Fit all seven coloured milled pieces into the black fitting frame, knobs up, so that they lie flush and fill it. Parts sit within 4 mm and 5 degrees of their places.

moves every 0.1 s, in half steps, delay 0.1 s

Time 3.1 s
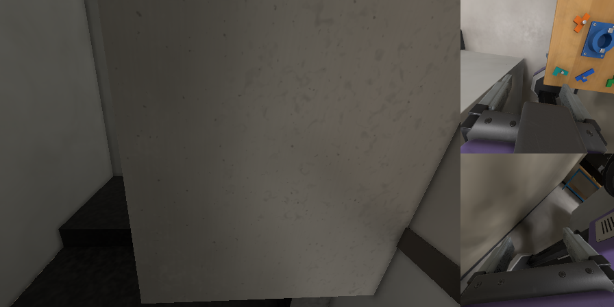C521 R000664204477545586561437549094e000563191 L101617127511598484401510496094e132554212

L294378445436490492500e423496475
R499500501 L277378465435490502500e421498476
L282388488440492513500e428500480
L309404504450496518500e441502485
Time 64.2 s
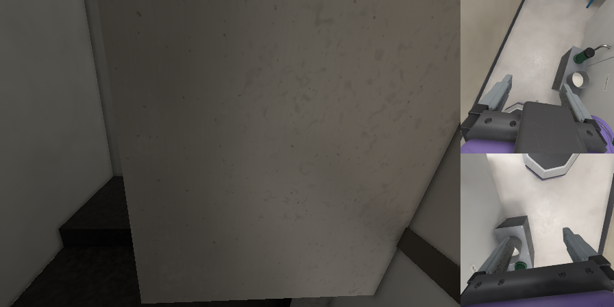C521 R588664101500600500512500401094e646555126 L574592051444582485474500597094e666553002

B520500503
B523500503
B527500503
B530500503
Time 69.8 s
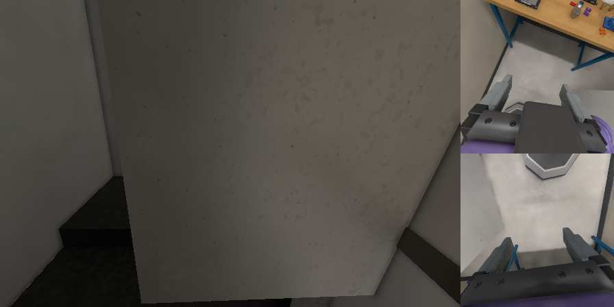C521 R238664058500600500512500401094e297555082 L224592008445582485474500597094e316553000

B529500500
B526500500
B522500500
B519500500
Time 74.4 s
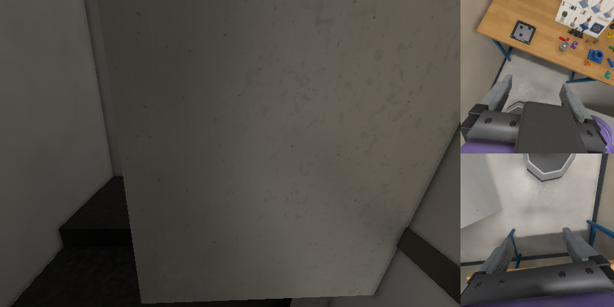C521 R181634048500600500514500401094e236525074 L169562000445582484472500596094e258523000

B573500504
B574500503
B574500505
B574501506
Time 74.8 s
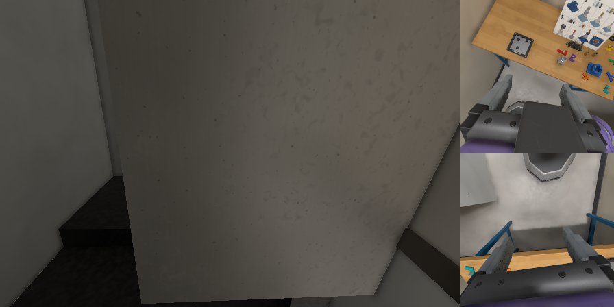C521 R151634042500600500515500401094e205525068 L139562000445582483471500596094e229523000

B573501506
B571500505
B569500503
B565500505
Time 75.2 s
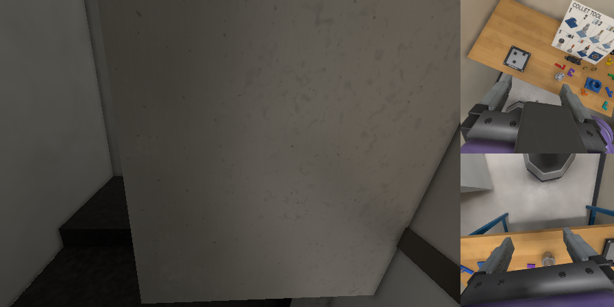C521 R120634035500600500517500401094e175525062 L110562000445582483469500595094e200523000

B560500505
B554500504
B548500504
B542500504
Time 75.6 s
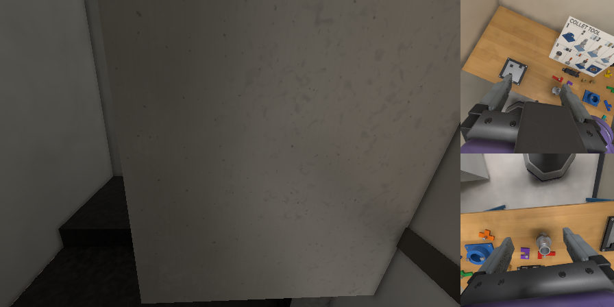C521 R095635030500600500518500402094e151525058 L085562000446582482468500595094e178523000

B535500503
B527500502
R504498501 B519500501
B511500501
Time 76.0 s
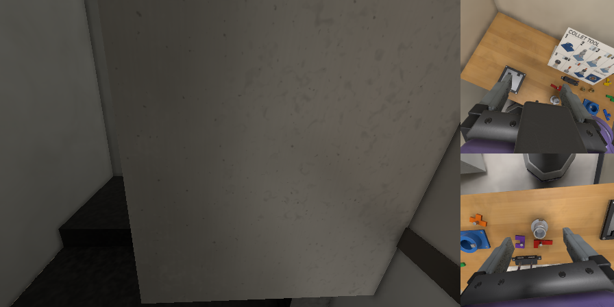C521 R082635026500600500519500402094e139525055 L072562000446582481467500595094e167523000

hold
hold
hold
hold
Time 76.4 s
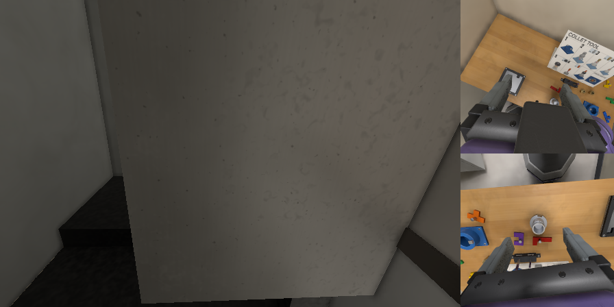C521 R081634026500600500519500402094e138525055 L071562000446582481467500594094e166523000

hold
hold
hold
hold
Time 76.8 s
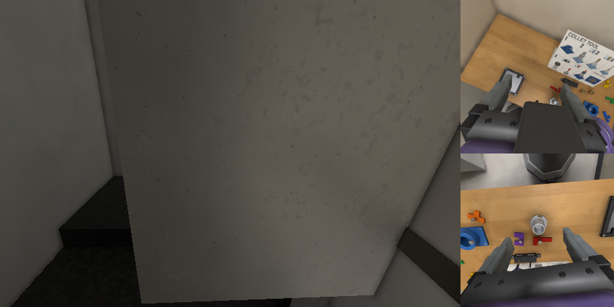C521 R081634026500600500519500402094e138525055 L071562000446582481467500595094e166523000

hold
L499504493500500497500
L495516472497500491500e497502497
L490532435495498477500e493504493
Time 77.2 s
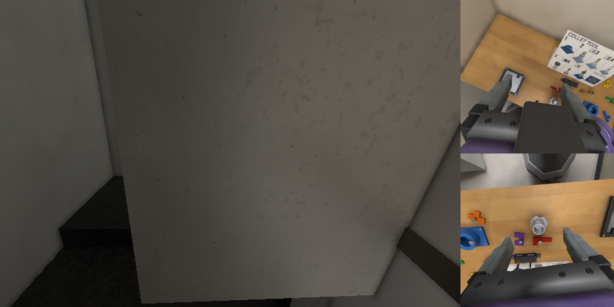C521 R081634026500600500519500402094e138525055 L071562000446582481467500595094e166523000

L489550394494498465500e489506488
L491566356495500452500e485508484
L497576330501504443500e482510478
L507578315508506439500e481510477
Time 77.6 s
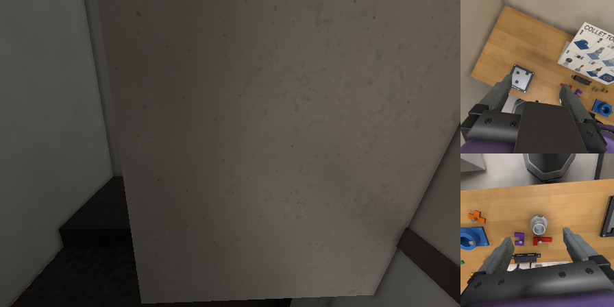C521 R081634026500600500519500402094e138525055 L070570000462590479468509594094e164525000

L517570316517510442500e479512476
L526560325522510451500e482510476
L530544346526512461500e486510477
L530532373525512471500e488508481
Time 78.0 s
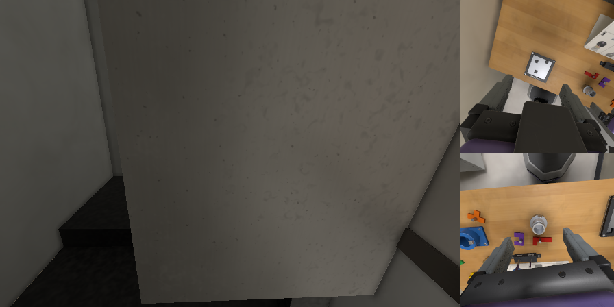C521 R081634026500600500519500402094e138525055 L072581000490599488475509596094e161526000

L524520404520510481500e492508486
L517512439513506490500e494506491
L508506468e499502496
hold
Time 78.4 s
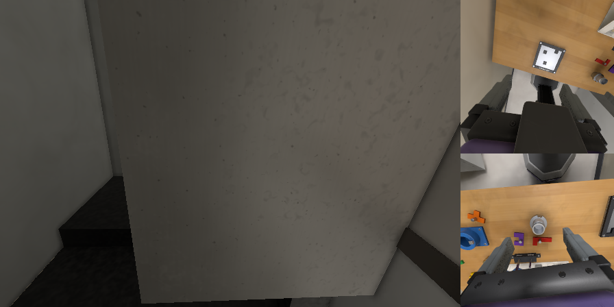C521 R081634026500600500519500402094e138525055 L076584000500600500481500598094e160527000

hold
hold
hold
hold
